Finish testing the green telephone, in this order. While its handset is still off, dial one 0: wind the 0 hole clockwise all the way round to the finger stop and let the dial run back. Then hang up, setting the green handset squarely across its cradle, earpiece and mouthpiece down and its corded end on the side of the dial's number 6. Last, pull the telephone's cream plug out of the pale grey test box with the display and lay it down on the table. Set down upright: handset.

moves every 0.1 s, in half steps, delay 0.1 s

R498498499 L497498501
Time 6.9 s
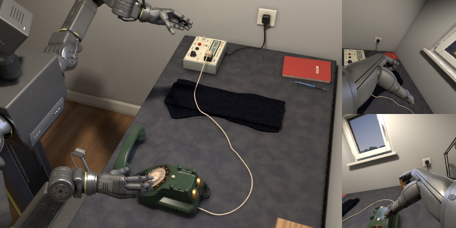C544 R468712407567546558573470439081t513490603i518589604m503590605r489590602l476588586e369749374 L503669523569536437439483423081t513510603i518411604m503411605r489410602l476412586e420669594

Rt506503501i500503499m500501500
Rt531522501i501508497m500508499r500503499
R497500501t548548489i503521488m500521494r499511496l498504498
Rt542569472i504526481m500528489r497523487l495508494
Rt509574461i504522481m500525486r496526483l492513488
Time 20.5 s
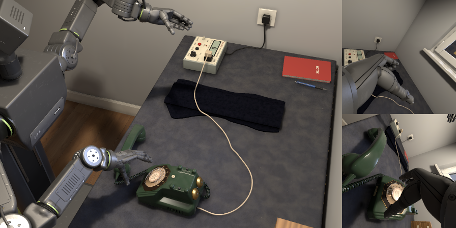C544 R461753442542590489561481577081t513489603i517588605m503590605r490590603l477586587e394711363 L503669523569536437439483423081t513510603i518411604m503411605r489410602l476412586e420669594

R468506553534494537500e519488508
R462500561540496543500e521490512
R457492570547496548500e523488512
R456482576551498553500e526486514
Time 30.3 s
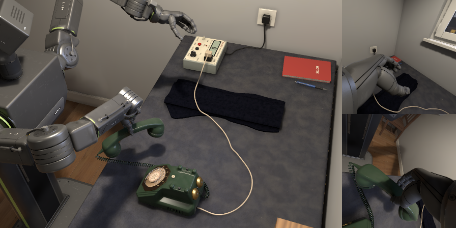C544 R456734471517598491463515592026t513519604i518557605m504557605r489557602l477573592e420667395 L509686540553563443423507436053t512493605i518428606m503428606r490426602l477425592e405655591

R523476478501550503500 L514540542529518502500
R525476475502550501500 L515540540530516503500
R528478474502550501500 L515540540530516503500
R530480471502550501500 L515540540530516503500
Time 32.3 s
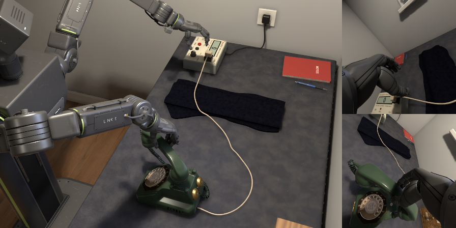C544 R486725445494599486586513550026t513519604i517557605m504557605r490557602l477573592e413655395 L522722574527596492404527497053t512494605i518428606m503428606r490427602l477425592e425646576

R538498464501552498500e517522502 L511540538530516503500
R537500466502552501500e520528502 L513538539530518503500
R534502466502550501500e522534501 L513536534530518503500
R533506468501550498500e522538501 L511534534530518503500
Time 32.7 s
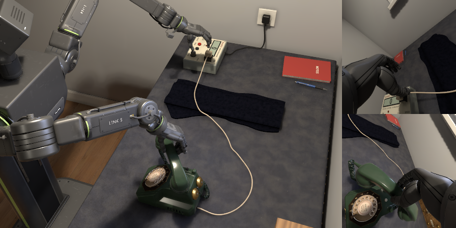C544 R492726439490599489596513523026t513519604i517557605m504557605r490557602l477573592e416660395 L525729581525597506404525511053t512494605i518428606m503428606r490427602l477425592e430650577

R531512469501550498500e523532508 L511534534530516503500
R527518471501550498500e523530512 L511534538529516502500
R524524477501550498500e524530515 L514534542528516504500
R520528479501550498500e524530518 L514536544528516504500e540526490
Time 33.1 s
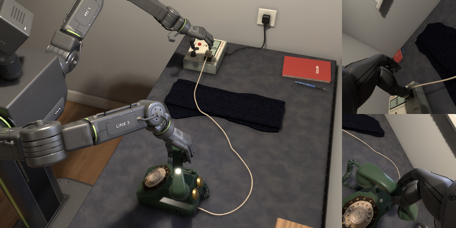C544 R498729435487599493599512496026t513519604i517557605m504557605r490557602l477573592e419665396 L527735588525595519405520523053t512494605i518428606m503428606r490427602l477425592e434654577

R517536482501550498500e526534519 L514532542530516503500
R514542483501546498500t500535485e525540516 L513528539530516503500
R508554489499534497500e523544512 L511522538529516502500
R504562493e520544509 L510518535526516503500
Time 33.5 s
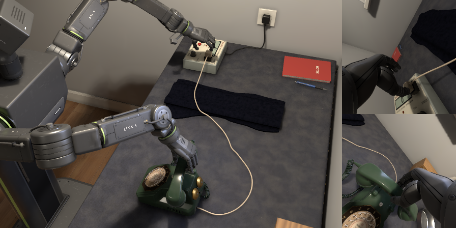C544 R501736432487599497595512470026t512519604i517557605m504557605r490557602l477573592e423670398 L530740595525591532407513535053t512494605i518428606m503428606r490427602l477425592e440658576

R500550496e513532505 L507512524520512502500
R497528496500500500500e508518502
hold
R496498500
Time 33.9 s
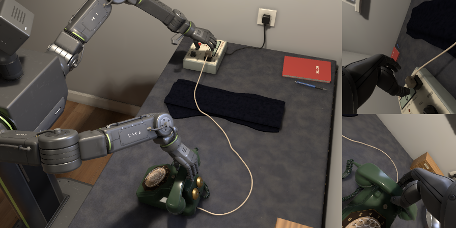C544 R501742432487599497594511468026t512519604i517557605m504557605r490557602l477573592e424674398 L531742598526589538409509541053t512494605i518428606m503428606r490427602l477425592e441660576

R496496500500500500500
hold
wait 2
L495496497
L495494497
